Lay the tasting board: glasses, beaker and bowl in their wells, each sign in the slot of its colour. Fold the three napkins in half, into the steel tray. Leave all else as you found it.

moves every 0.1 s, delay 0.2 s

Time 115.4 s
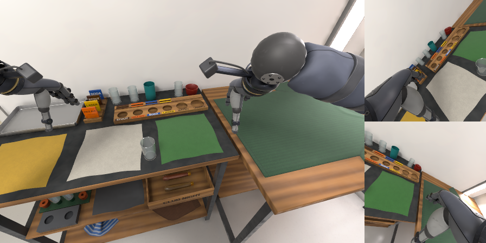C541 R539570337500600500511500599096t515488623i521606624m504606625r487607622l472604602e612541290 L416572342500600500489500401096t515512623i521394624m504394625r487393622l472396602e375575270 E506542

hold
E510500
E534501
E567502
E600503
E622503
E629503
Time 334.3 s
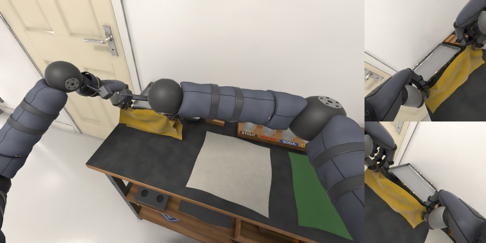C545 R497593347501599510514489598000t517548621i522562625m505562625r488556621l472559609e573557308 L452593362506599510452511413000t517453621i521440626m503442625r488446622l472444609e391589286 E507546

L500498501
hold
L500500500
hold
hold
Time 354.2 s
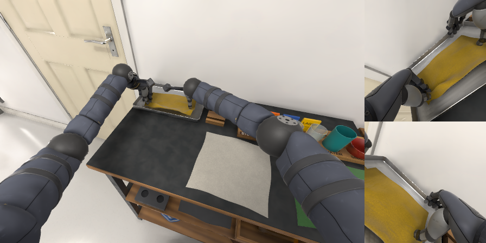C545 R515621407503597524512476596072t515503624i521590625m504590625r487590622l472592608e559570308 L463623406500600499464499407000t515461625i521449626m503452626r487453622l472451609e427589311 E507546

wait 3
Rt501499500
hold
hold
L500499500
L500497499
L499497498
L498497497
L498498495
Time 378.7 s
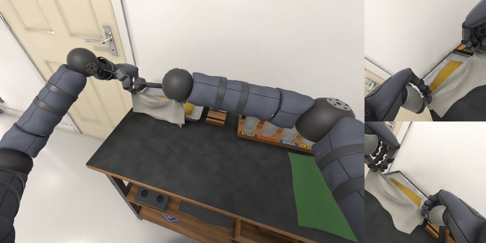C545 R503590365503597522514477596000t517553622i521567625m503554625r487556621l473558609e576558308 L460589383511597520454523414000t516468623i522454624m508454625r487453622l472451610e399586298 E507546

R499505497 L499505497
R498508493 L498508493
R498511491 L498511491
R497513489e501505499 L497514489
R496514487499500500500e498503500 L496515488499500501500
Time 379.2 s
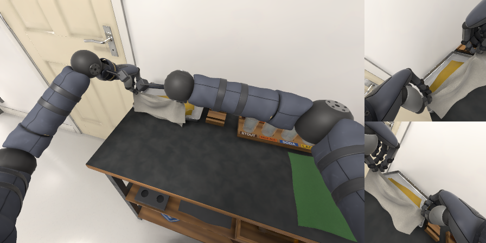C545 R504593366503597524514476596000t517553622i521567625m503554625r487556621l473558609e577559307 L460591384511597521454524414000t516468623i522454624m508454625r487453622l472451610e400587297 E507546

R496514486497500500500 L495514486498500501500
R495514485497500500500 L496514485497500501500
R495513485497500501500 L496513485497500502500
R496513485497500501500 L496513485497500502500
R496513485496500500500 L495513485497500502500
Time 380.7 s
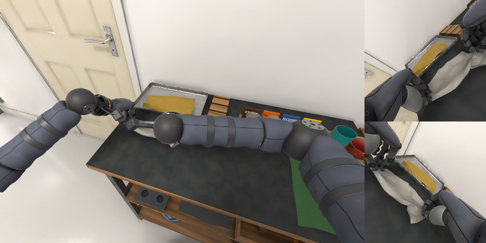C545 R497615343502600509514490599000t517553622i521567625m503554625r487556621l473558609e573573306 L453614361504600508453509412000t516468623i522454624m508454625r487453622l472451610e387590279 E507546

R495512485496500500500 L496513485497500501500
R496510486497500500500 L496511486497500502500
R497507487498500500500 L496508487
R497505489 L497505489498500501500
R498502492499500500500 L498502492
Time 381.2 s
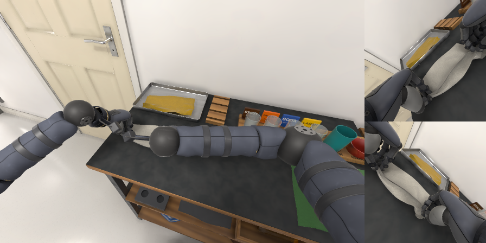C545 R494621334501600503514497599000t517553622i521567625m503554625r487556621l473558609e571576305 L450621353502600503453504412000t516468623i522454624m508454625r487453622l472451610e383589274 E507546

R499501496
hold
hold
hold
Rt501522488
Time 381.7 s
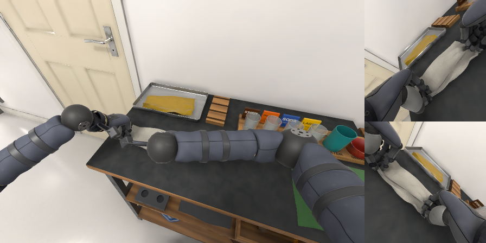C545 R493623331501600502514498599000t517553622i521567625m503554625r487556621l473558609e570578304 L449623349501600501453502412000t516468623i522454624m508454625r487453622l472451610e381588272 E507546

Rt500509495i500491498m501500499r500505501l499505500
Rt498484502i500502500m501513501r500510501l500509501
Rt498472503i500509501m501519501r500519500l500514501
Rt497465502i500511500m501517500l499515500
Rt498474501m500517500l500512499
Rt499488500m500509500r500504500
Ri500501500m500503500
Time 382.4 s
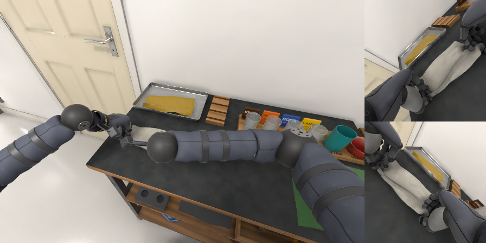C545 R493623331501600502514498599028t516529625i521574626m504570625r487573622l472572610e570578304 L449622349501600501453502412000t516468623i522454624m508454625r487453622l472451610e381588272 E507546

Ri500499500
Rm500498500
hold
hold
R500500501
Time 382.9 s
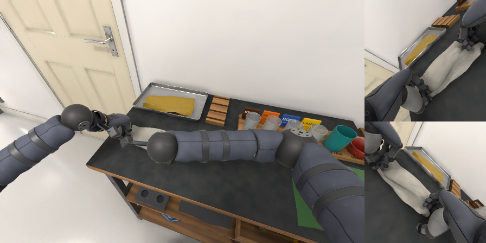C545 R493623331501600502514498599045t515517625i521576625m504577625r487576622l472579609e570578304 L449622349501600501453502412000t516468623i522454624m508454625r487453622l472451610e381588272 E507546

R501499501499501501500
R501497501
R501495502500501500500
R500494504
R500493505
R501493505500501500500
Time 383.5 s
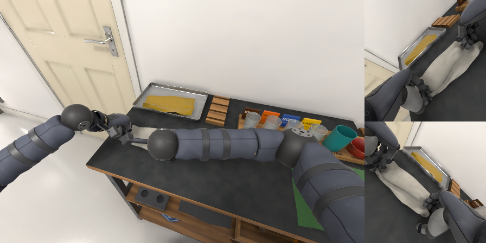C545 R493621332500600501516499599044t515517625i521576625m504577625r487577622l472579609e570578305 L449622349501600501453502412000t516468623i522454624m508454625r487453622l472451610e381588272 E507546

R501494507
R501496508
R501498508500501500500
R501500507
R500501504
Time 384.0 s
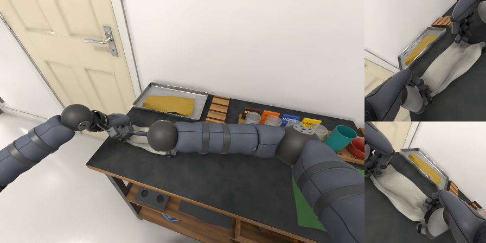C545 R494618336500600501517499599044t515517625i521576625m504577625r487577622l472579609e570576305 L449622349501600501453502412000t516468623i522454624m508454625r487453622l472451610e381588272 E507546

hold
R500501500
hold
hold
hold
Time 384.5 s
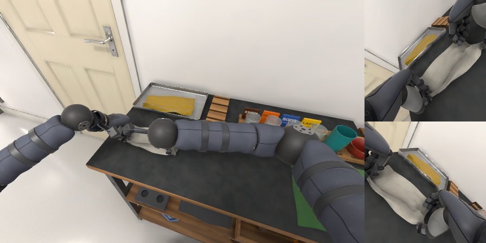C545 R494619337500600501517499598044t515517625i521576625m504577625r487577622l472579609e570576305 L449622349501600501453502412000t516468623i522454624m508454625r487453622l472451610e381588272 E507546

hold
R500500499501500500500
R499501497504500500500
R498502496507500499500
R496502494509500498500e494499501
R495503494511500498500e492499501
R496504494511500498500e492500501
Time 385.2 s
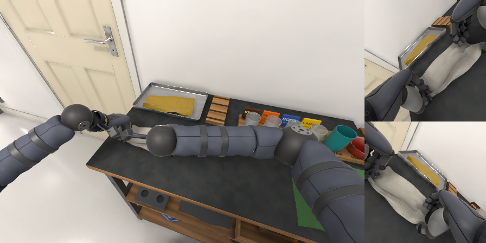C545 R493620336501600508517491598044t515517625i521576625m504577625r487577622l472579609e570576305 L449622349501600501453502412000t516468623i522454624m508454625r487453622l472451610e381588272 E507546

R498505496509500498500
R499505499507500499500
R500505500
R501503501501500500500t500503499i500498500m500497500r500498500l500498500
R501502500t501507499m500499500
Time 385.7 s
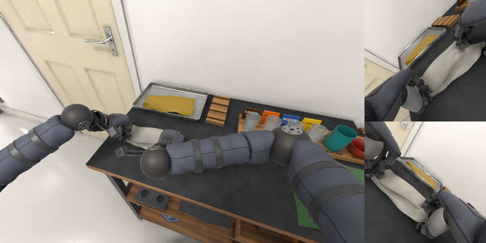C545 R492622335504597525517475595044t515517625i521576625m504577625r487577622l472579609e566576305 L449622349501600501453502412000t516468623i522454624m508454625r487453622l472451610e381588272 E507546

R500501499t500504500m500497500r500497500l500498500
R500501498t500503500i500499500m500499500r500497500l500497500
R500501497t501510498i500494499m500496499r500495500l500495500
Rt500502500i500496500m500495500
R500500498t500502501i500497501r500495500l500495500
